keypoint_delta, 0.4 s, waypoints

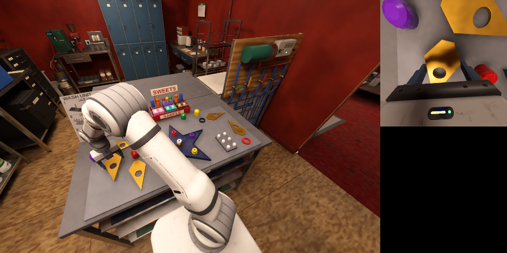R -419 611 381, -1 100 1, 70 0 71, 86. Base. Camera 1529, 0 68 74, 100 0 0

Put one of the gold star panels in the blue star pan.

R560440511498499517502501479 B500500500
